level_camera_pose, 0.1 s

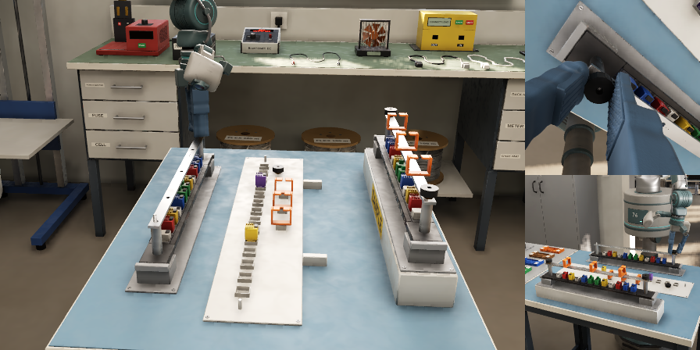R -132 398 1233, 4 99 -12, 33 -12 -93, 22. Base. Camera 504, 0 38 93, 100 -1 0
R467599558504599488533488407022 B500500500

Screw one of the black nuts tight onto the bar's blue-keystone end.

R467599558502599488520488403015
